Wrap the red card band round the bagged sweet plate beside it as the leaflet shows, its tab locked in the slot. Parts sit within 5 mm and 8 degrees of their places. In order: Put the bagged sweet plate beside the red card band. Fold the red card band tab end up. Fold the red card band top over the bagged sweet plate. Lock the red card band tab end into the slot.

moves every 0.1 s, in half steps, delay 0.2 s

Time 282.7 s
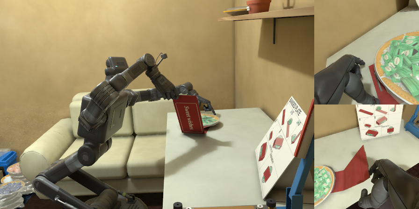C515 R514589626519584551564529429025t516519607i516574608m506543574r490540566l478539560e443567560 L569646725509596472406518529070t516511622i515395624m506456574r490460567l479461559e484622796

Lt503497501
Ri499501499
hold
hold
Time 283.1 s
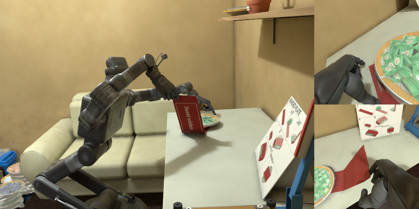C515 R514589626519584551564529429025t516519607i516575608m506543574r490540566l478539560e443567560 L569646724509596472406518529071t515511622i515395624m506456574r490460567l479461559e484622796

hold
Ri500499500
hold
hold
Ri500499500
hold
Ri500499500
hold
hold
hold
hold
hold
hold
hold
Ri500499501
hold
hold
hold
hold
hold
Ri500500499
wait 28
Ri500501500
hold
hold
hold
Ri500499500
hold
hold
hold
hold
hold
hold
hold
hold
R502494508511498495500i500499500
R509496523518496488500
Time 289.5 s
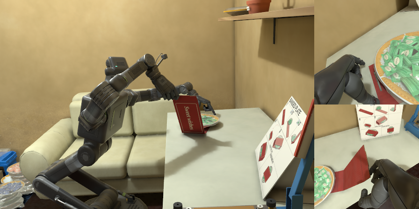C515 R514589626519584551564529429025t516519607i516575608m506543574r490540566l478539560e443567560 L569646724509596472406518529070t515511622i515395624m506456574r490460567l479461559e484622796

R515514549511500481500
R521536572495504475500
R526554590484506477500
R528562594481504482500
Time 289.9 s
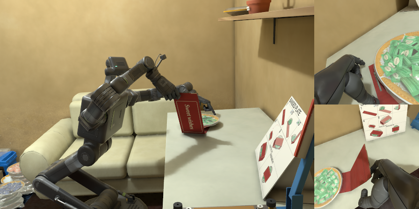C515 R517592635528579555567525430025t516519607i516574607m506543574r490540566l478539560e446568561 L569646724509596472406518529070t515511622i515395624m506456574r490460567l479461559e484622796

R529570592479502488500
R529572582478502493500
R520584560482498495500e559496574
R511596537483496496500i500500501
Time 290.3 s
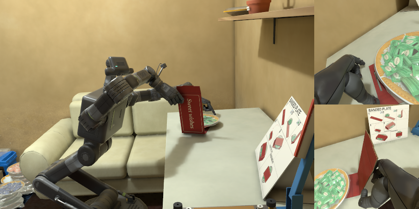C515 R524605653536583543567509426025t516519607i516574608m506543574r490540566l478539560e461564577 L569646724509596472406518529070t516511622i515395624m506456574r490460567l479461559e484622796

R503604514487494498500
R501606506489494498500i500501500
R499608502493494500500
R498604503
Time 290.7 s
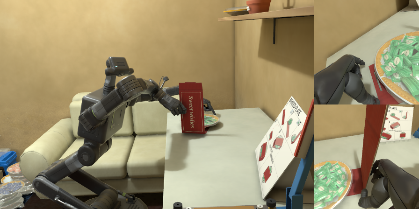C515 R525626657536586536570501428025t516519607i516575608m506543574r490540566l478539560e469568584 L569646724509596472406518529070t515511622i515395624m506456574r490460567l479461559e484622795

R498592503499498502500i500499500
R499578504e529538517
R501552506
R502530508
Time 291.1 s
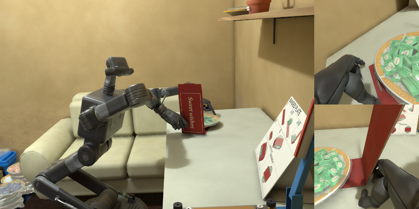C515 R525645658535587535571500429026t516519607i516576608m506543574r490540566l478539560e476577587 L569646724509596472406518529070t515511622i515395624m506456574r490460567l479461559e484622796

R502508508i500497500
R502494508
R504482512
R506476516i500496499
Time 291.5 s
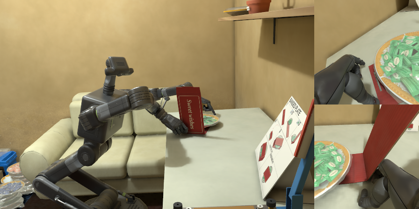C515 R525649659535587535570500429026t516519607i516577608m506543574r490540566l478539560e478579589 L569646724509596472406518529070t515511622i515395624m506456574r490460567l479461559e484622795

R507470522
R508468527i501495499
R509470533499496502500i501494499
R510476536498494503500
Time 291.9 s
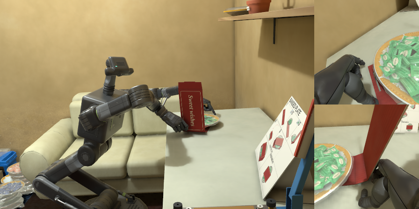C515 R527644662536587535570500429026t516519607i516577608m506543574r490540566l478539560e478577591 L570646724509596472406518529069t513510622i515395624m506456574r490460567l479461559e484622796

R512480539497492505500
R512478542494490505500i501494500
R513464548493488507500
R516444555494488505500i500497500
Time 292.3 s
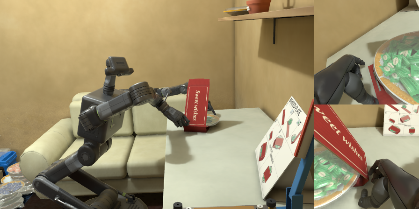C515 R529640668532589534573500432025t516519607i517573607m506543574r490540566l478539560e479575597 L570646725509596472406518529069t513510622i515395624m506456574r490460567l479461559e484622796

R520424560496490507500
R520414562494492505500i500501501
R520412562495490504500i500502501e501480556
R518420556496490502500e506496548
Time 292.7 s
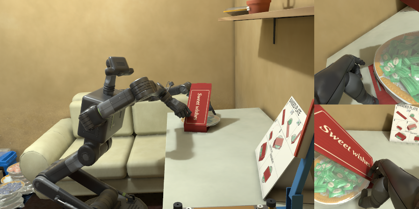C515 R533627680526591532578500437023t516519607i517571607m506543574r490540566l478539560e479570606 L570646725509596472406518529069t513510622i515395624m506456574r490460567l479461559e484622796

R511450534i499502500e507504529
Ri499502500e504504512
hold
Ri500502500
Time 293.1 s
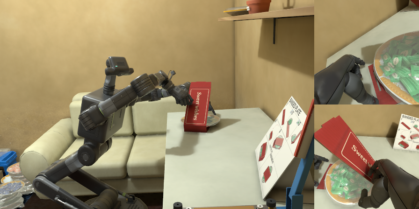C515 R535617688523592531580500440024t516519607i516573608m506543574r490540566l478539560e480569612 L569646725509596472406518529069t513510622i515395624m506456574r490460567l479461559e484622795

Lt506499500
hold
hold
hold
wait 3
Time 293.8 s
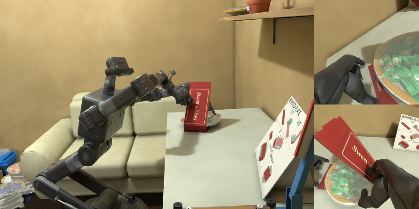C515 R535617688523592531580500440025t516519607i516575607m506543574r490540566l478539560e480569612 L569646725509596472406518529069t513510622i515395624m506456574r490460567l479461559e484622795

Ri499500500
hold
hold
hold
hold
hold
hold
Ri500499501
hold
Ri500499500
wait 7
Ri499501500
hold
hold
hold
hold
hold
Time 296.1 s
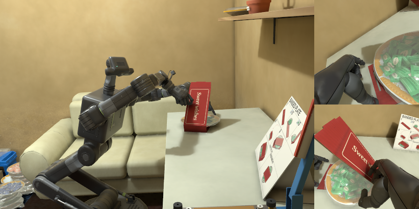C515 R535617688523592531580500440025t516519607i516574608m506543574r490540566l478539560e480569612 L569646725509596472406518529069t513510622i515395624m506456574r490460567l479461559e484622795

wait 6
Ri500499500
hold
L498504496t504493504i500506502
R501502506499498502500i500500499 L496494509499498497500t502491503r500500499
R504508512498498503500 L495480525502498494500t502486503i500511503m500500499r500500498l500500499
R506514519496496502500 L487468547507496490500t502476501i501520503m500500497r500500497l500500498
R504518522496496502500 L477462559512496486500t502464498i502535501r500500497l500500497
R506522523496496502500e516528526 L471466560512496486500t500511498i500493498m500500501r500500501l500500501
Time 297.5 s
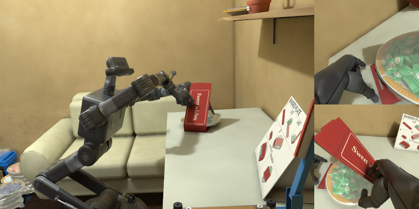C515 R536619690521593530581500441025t516519607i516574607m506543574r490540566l478539560e481570615 L569643729512596474406520529049t515496627i515407627m506456573r490460565l479461558e481620798

R506526523496496502500i500500501e521538526 L477468552511498488500t499519498i499486498
R511540527496494502500e522546527 L485466536507500490500t499495498i499509497l500500502
R512554532e522552535 L494462520503502492500t500484498i500518498l500500501
R510562531498496503500e525564534 L500454507499506487500t500489498i500511498
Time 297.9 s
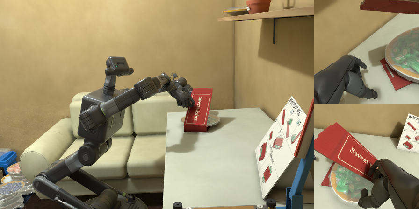C515 R538625695519594528583500444025t516519607i516574607m506543574r490540566l478539560e484576620 L565636740521596481408526529047t515496626i515411627m506456574r490460566l479461559e472614803

R506560526496496502500e519554530 L503446499494512481500t500508499i500491499
R503552517496494502500e515550520 L502448494492518480500t500515499i500484500
R500542510497494501500e513546513 L503454492491518482500t500518500i500482500
R499528504i499500501e510538507 L502472494495512487500t500515500i500485500
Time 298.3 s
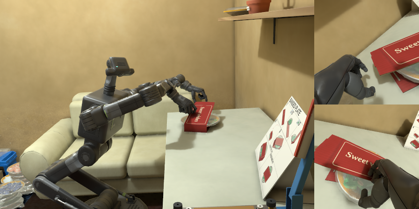C515 R540637700516595526585500447025t516519607i517574607m506543574r490540566l478539560e488587625 L566627741529593476413536535037t515489625i515417625m506456574r490460566l478461559e469612805

Re505522506 L501488496497506493500
Li500497500
R497498498500500500500i499501500
R497498498 L498498499
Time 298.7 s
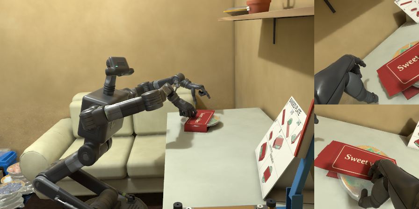C515 R540640701516595526585500448025t516519607i516574608m506543574r490540566l478539560e489591625 L567624740533590472418542539059t515504625i515402625m506456574r490460566l478461559e468611805

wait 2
R499496497 L497498498
hold
R498496499
hold
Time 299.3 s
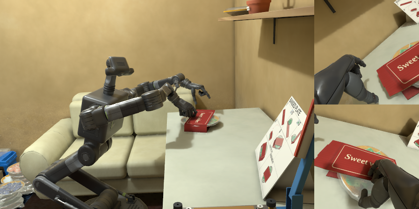C515 R540640701515595526585500448025t516519607i516574608m506543574r490540566l478539560e489591625 L566624740533590472418542538059t515504625i515403625m506456574r490460566l478461559e468611805

hold
Ri500500499 L505502482493514503500
L513506467488530507500
L518510456484540509500
L513512456487538508500
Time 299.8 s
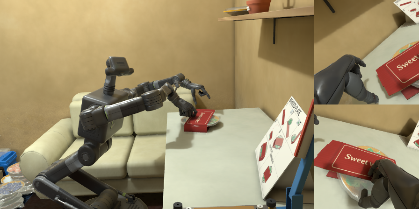C515 R540640701516595526585500448025t516519607i516575607m506543574r490540566l478539560e489591625 L567624738530590468420542542059t515504625i515403625m506456574r490460566l478461559e471613804

R497496498 L505518457491526506500
R496492495 L496522463495514504500
R495484487 L492524476
R491480474497500501500i500500501 L493520488
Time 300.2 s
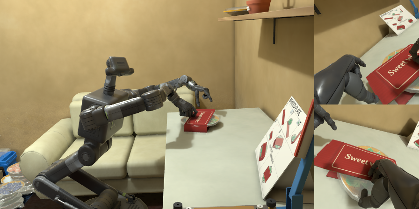C515 R540640701515595526585500448025t516519607i516574607m506543574r490540566l478539560e489591625 L569628729517588456428542555059t515504625i515403625m506456574r490460566l478461559e479619799

R480482450492498504500 L495514497
R472490428487498508500
R465494406483498510500 L498496499
R460496395482496512500
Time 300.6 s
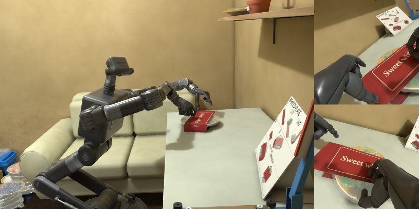C515 R538637694514596522586500449025t516519607i516575608m506543574r490540566l478539560e488588618 L568632727516588455428542556059t515504625i515403625m506456574r490460566l478461559e479620800

R457500396486496510500 L498492499
R460506405 L498492499
R469520425496500502500 L498492499
R478532447 L498492499
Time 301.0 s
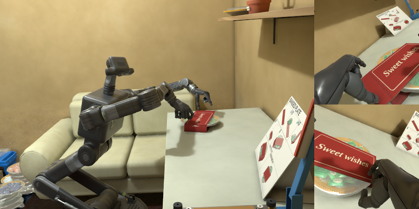C515 R530637674507599513587500451025t516519607i516574608m506543574r490540566l478539560e485586601 L568631727516588455428542556059t515504625i515403625m506456574r490460566l478461559e479619799

R490532476
R497524498
R503512514 L497500498
R505504518 L495504494
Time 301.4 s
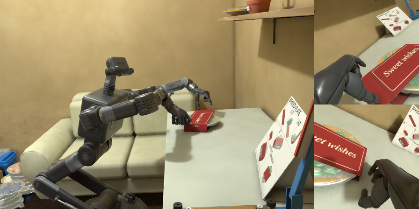C515 R527643665507599512587500450025t516519607i516574608m506543574r490540566l478539560e484588595 L569630727516588455428542556059t515504625i515403625m506456574r490460566l478461559e479619799

R503498514 L495514494
R501498506 L496522495e496498502
L498530496
L498532496
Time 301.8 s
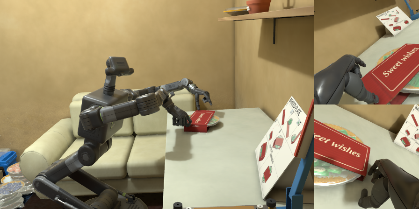C515 R528644668506599512587500450025t516519607i516574608m506543574r490540566l478539560e485589598 L568632727516588455428542556059t515504625i515403625m506456574r490460566l478461559e478619800

R499498502 L496538495
L497536493498502499500t499501499
L495528497493504493500
L492518502487504487500
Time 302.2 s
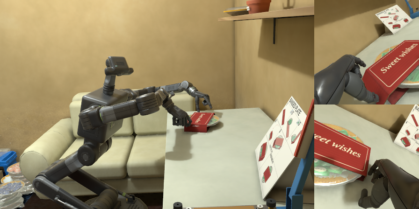C515 R528644669506599512587500450025t516519607i516574608m506543574r490540566l478539560e485589598 L568638726516588455428541556058t515503625i515403625m506456574r490460566l478461559e478620800

L493508503489502488500
L495504497t501501500
L494500484495502497500t501502500
L488496472
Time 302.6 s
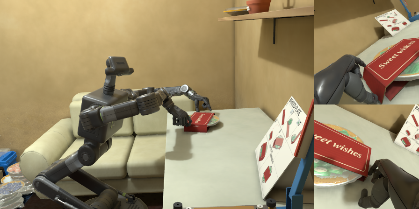C515 R528644669506599512587500450025t516519607i516574608m506543574r490540566l478539560e485589598 L568641727520584450432549555058t514503624i515403625m506456574r490460566l478461559e475620801

R498498499 L485494468498504499500t502501500
L489492470502504501500t504500501
L490494472507502507500t507499501
L495494472513498513500t509497502
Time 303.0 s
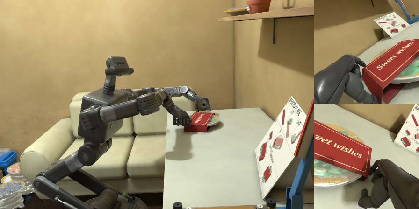C515 R528644668506599512587500450025t516519607i516574608m506543574r490540566l478539560e485589598 L566641723520584449434550556062t509506623i515403625m506456574r490460566l478461559e476621801

L496496478514496515500t510496501
L500498486511494512500t511496501
Lt510496501
L499498494502498504500t510496501
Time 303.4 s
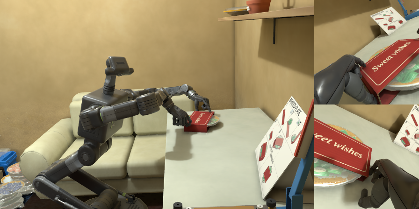C515 R528644668506599512587500450025t516519607i516574608m506543574r490540566l478539560e485589598 L566641719514589456430540559061t512506624i515403625m506456574r490460566l478461559e480621798

hold
Lt509496501
L496498495
Lt508496501
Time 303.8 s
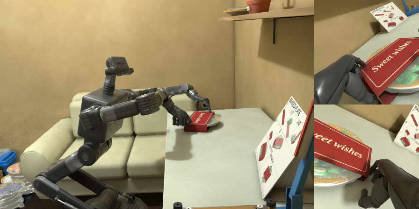C515 R528644668507599512587500450025t516519607i516575608m506543574r490540566l478539560e485589598 L566641719513590458429538559060t515505624i515403625m506456574r490460566l478461559e481621798

hold
hold
Lt507496501
Ri500499499
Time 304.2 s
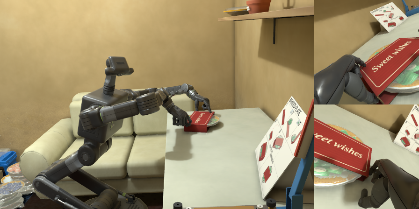C515 R528644668507599512587500450025t516519607i516575608m506543574r490540566l478539560e485589598 L566641719513590458429538559060t516504624i515402625m506456574r490460566l478461559e481621798

hold
R498498499 L496498495501502503500i499501500
L496500492
L496504492t506497500
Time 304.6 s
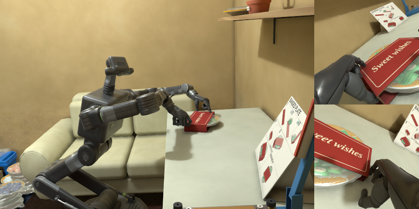C515 R528644668506599512587500450025t516519607i516575607m506543574r490540566l478539560e485589598 L566641719513590458429538559059t516503625i515402625m506456574r490460566l478461559e481622798

R497498501 L496506495t505497500
L498506496503500502500
L499504494505498506500
L499504494507498507500t504498501
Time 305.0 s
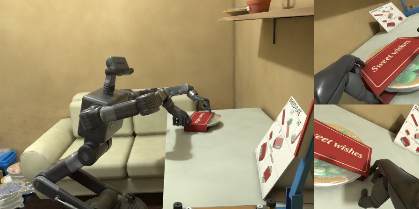C515 R528644668506599512587500450025t516519607i516574607m506543574r490540566l478539560e485589598 L566642719512590457430538560059t517503624i514402625m506456574r490460566l478461559e481622798

Ri500499501 L499506494506498509500i500503501
Lt504498501
hold
L498508496504500505500t503498500
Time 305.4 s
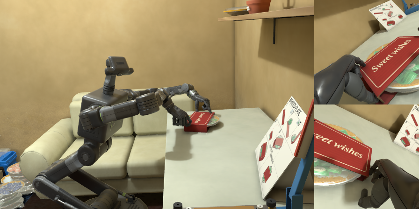C515 R528644668507599512587500450025t516519607i516575608m506543574r490540566l478539560e485589598 L566641719511591460428535560059t516503625i515401625m506456574r490460566l478461559e482622797

hold
Li499504500
hold
L496506495500500500500
Ri500499499 L495502497495502497500t502498500i499504501
L494498498
L496496499498502499500
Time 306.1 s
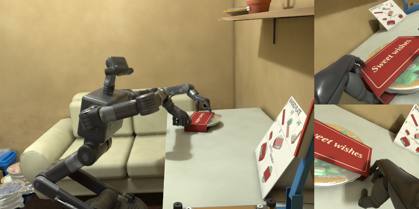C515 R528644668507599512587500450025t516519607i516574608m506543574r490540566l478539560e485589598 L566641718512590459429536560059t516504624i515402625m506456574r490460566l478461559e481622797

L497496498502502501500i500504501
L497496498502502501500
Ri500501500
Lt502498501
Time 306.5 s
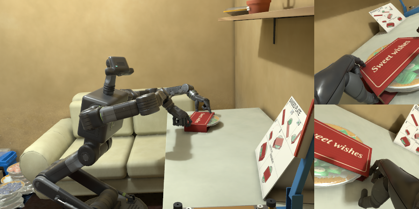C515 R528644668507599512587500450025t516519607i516574607m506543574r490540566l478539560e485589598 L566641719511590458430538561059t516504624i514403625m506456574r490460566l478461559e481622797

Li501503501
hold
hold
L498500496501500503500
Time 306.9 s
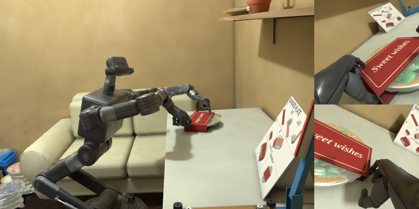C515 R528644668506599512587500450025t516519607i516575607m506543574r490540566l478539560e485589598 L566641719511590458430537561059t514504624i515404626m506456574r490460566l478461559e481622797

Ri500499501 L498502496i501502500
L498504496504498505500
L498504496507498504500t504497501i501501500
L499502494505498506500
L499504494505500506500
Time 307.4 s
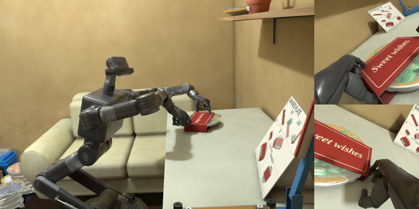C515 R528644668507599512587500450025t516519607i516575608m506543574r490540566l478539560e485589598 L566642719510591459430535562059t514504624i515403625m506456574r490460566l478461559e482622797

Li500502501
Lt505497501
Ri500499499
L498506496i499502500
